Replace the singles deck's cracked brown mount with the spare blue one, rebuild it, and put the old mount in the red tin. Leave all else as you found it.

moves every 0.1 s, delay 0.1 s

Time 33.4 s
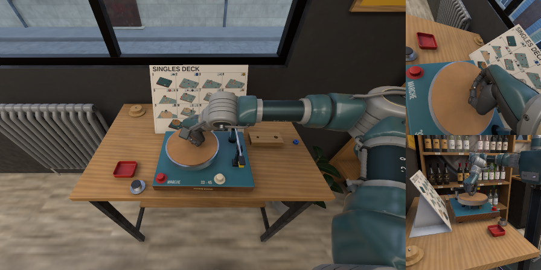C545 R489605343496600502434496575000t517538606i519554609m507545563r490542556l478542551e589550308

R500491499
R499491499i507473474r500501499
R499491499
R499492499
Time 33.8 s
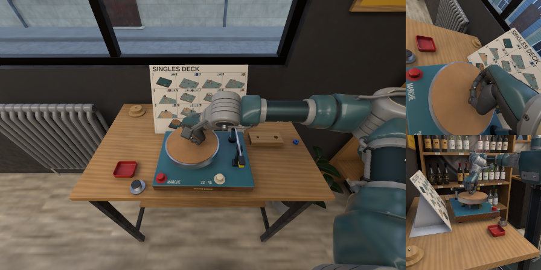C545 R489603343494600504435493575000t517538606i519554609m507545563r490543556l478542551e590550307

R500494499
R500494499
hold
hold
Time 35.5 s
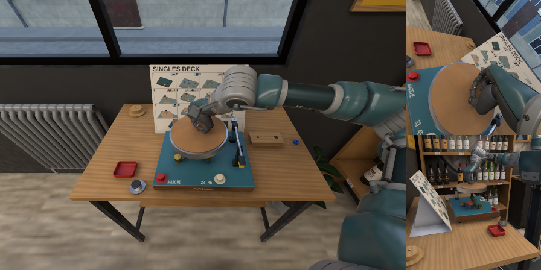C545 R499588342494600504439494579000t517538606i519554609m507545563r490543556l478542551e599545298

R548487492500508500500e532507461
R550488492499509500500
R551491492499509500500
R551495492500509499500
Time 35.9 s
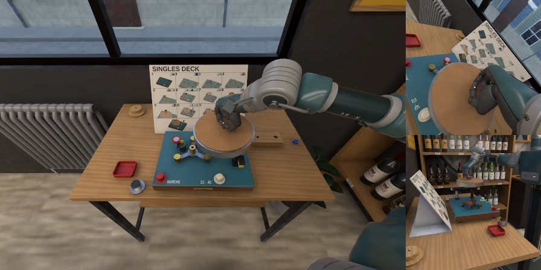C545 R520583339494600504450494586000t517538606i519554609m507545563r490543556l478542551e612549280

R550501492500509499500
R549507492499509500500
R549513492499509500500
R548516492500509500500t505525481
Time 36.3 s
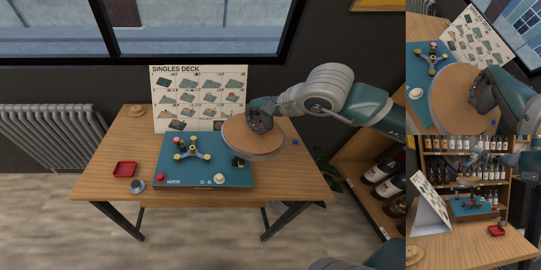C545 R542585337495600504462494592000t517538606i519554609m507545563r490543556l478542551e620557261

R544522492500508499500
R540529492500507499500e505514457
R535535494500506499500e503512462
R531536494500506500500e500510468
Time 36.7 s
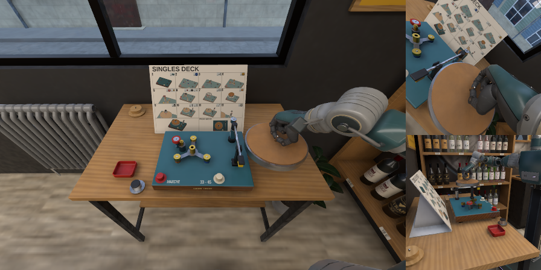C545 R561597334496600505473494596000t517538606i519554609m507545563r490543556l478542551e622562243

R527534494500505500500
R523530495500504500500
R517526496500503499500
R510523497
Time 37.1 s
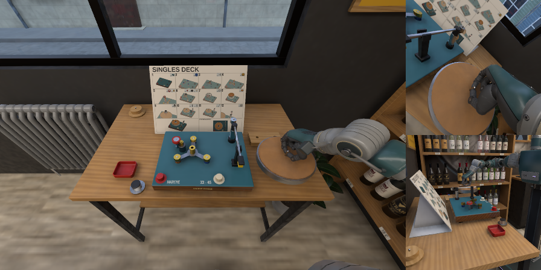C545 R572612333496600505479494598000t517538606i519554609m507545563r490543556l478542551e622564235

R504518498500501500500
R500513499
R498506499
hold
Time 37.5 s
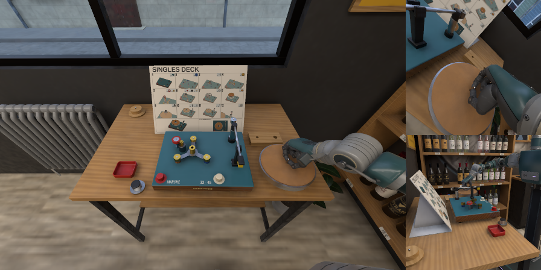C545 R574620333496600505480494598000t517538607i519554609m507545563r490543556l478542551e622563235

hold
hold
hold
hold
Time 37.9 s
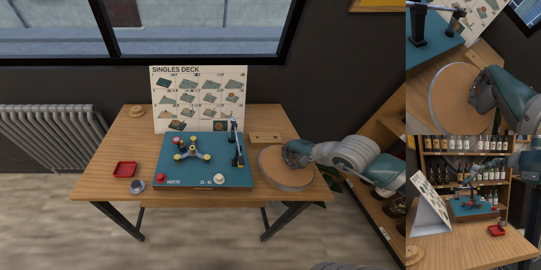C545 R574620333496600505480494598000t517538606i519554609m507545563r490543556l478542551e622563235

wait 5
R499498500
Ri508473473
R499498500
hold
hold
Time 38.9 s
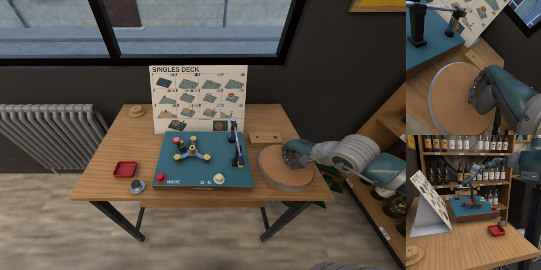C545 R574620333496600505480494598000t517538606i519554609m507545563r490543556l478542551e622563235

hold
R499499499
R499500499
R499501499
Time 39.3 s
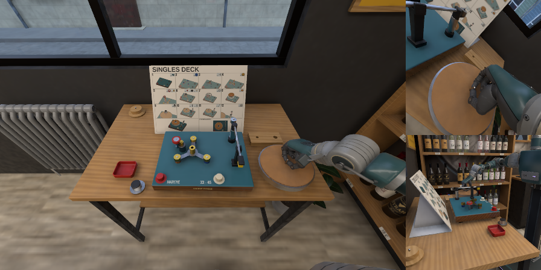C545 R574621333496600505480494598000t517538606i519554609m507545563r490543556l478542551e622563235

R499501499
R499501499
R499501499
R499501499
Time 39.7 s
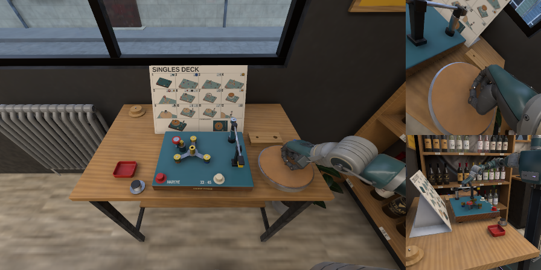C545 R574622333496600505480494598000t517538606i519554609m507545563r490543556l478542551e622563236

R499501499e500504498
R499498499e500501499
Re500498500
hold
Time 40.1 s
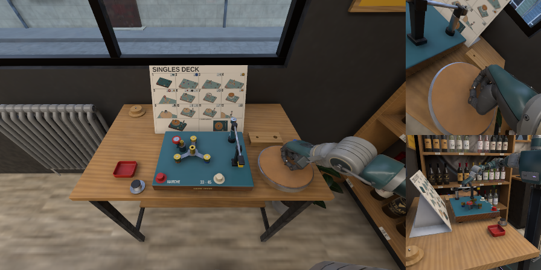C545 R574622333496600505481494598000t517538606i519554609m507545563r490543556l478542551e622563236

hold
hold
hold
R500498500500500501500
R501498500498500502500
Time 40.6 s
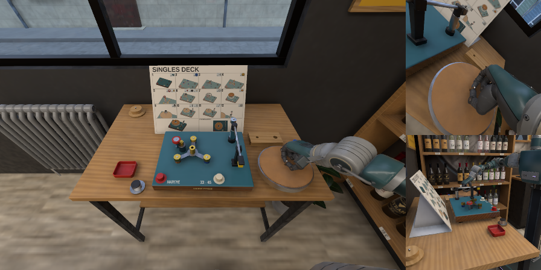C545 R574622333496600505480494598000t517538606i519554609m507545563r490543556l478542551e622563236

R502499501496501503500
R502499502495501505500
R502499503494500506500
R502500503494500506500
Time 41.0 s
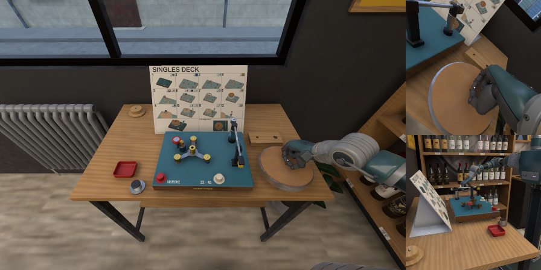C545 R575622334489599498481500598000t517538606i519554609m507545563r490543556l478542551e622562238

R503500503494500505500
R503500503494501505500t505524482i508473472
R502500502495501505500
R501500501496500504500
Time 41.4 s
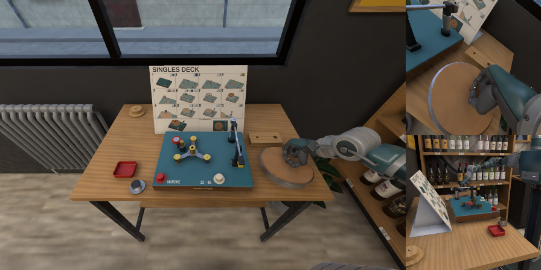C545 R576623335481598489482507598000t518538606i519554609m507545563r490543556l478542551e622561241

hold
R499499500
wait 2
R499500499t502514492i504484488
Rt499500500i500499500
